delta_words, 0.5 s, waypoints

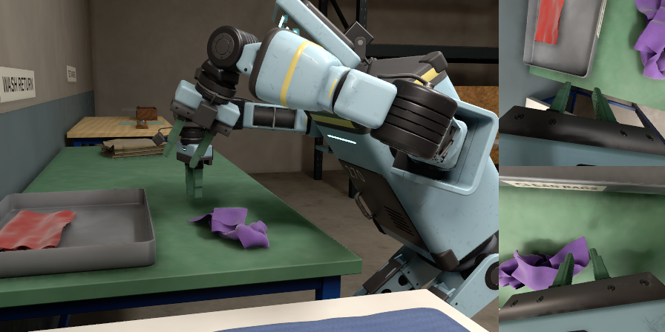R -133 263 1171, 0 100 0, -50 -1 87, 31. L -121 127 868, -46 87 17, 88 43 20, 41. Base. Camera 339, 0 17 99, 100 -1 0

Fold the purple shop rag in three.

R right 5 down 59 tipaway 0 L right 0 B500500500
